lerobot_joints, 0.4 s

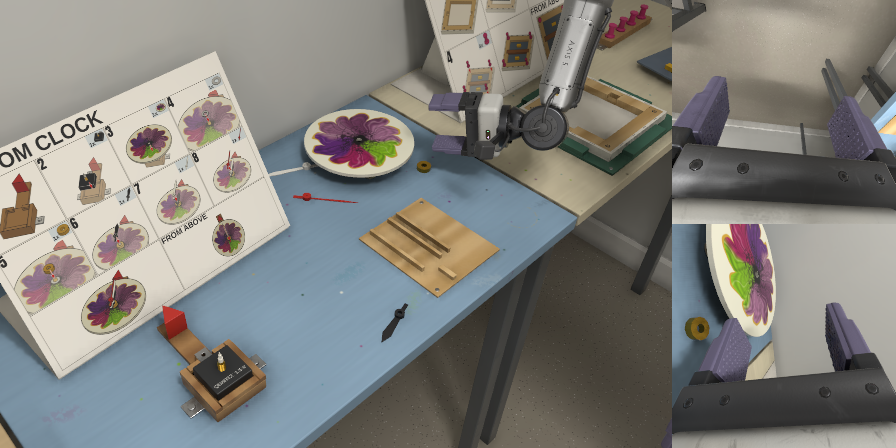R joints 69 126 -139 127 -46 -77 57, 78 -667 107, 47 -86 -18, 8 -15 98, 71. L joints 92 12 -82 101 94 -98 89, 447 -40 263, 0 0 -100, 0 -100 0, 94. Torso joints 363. Base. Camera 881 -57 798, -50 -54 -68, -74 68 1
{"right_j1.pos": 68.6, "right_j2.pos": 126.2, "right_j3.pos": -138.9, "right_j4.pos": 127.2, "right_j5.pos": -45.9, "right_j6.pos": -76.5, "right_j7.pos": 57.1, "right_grip.pos": 75, "left_j1.pos": 92.1, "left_j2.pos": 12.0, "left_j3.pos": -81.8, "left_j4.pos": 101.0, "left_j5.pos": 93.7, "left_j6.pos": -98.0, "left_j7.pos": 89.4, "left_grip.pos": 100, "t1.pos": 362.7, "forward.pos": 0.0, "left.pos": 0.0, "turn_left.pos": 0.0}

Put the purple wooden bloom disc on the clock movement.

{"right_j1.pos": 71.0, "right_j2.pos": 123.9, "right_j3.pos": -142.1, "right_j4.pos": 124.6, "right_j5.pos": -45.9, "right_j6.pos": -77.5, "right_j7.pos": 58.3, "right_grip.pos": 75, "left_j1.pos": 92.1, "left_j2.pos": 12.0, "left_j3.pos": -81.8, "left_j4.pos": 101.0, "left_j5.pos": 93.7, "left_j6.pos": -98.0, "left_j7.pos": 89.4, "left_grip.pos": 100, "t1.pos": 362.6, "forward.pos": 0.0, "left.pos": -0.2, "turn_left.pos": 0.0}
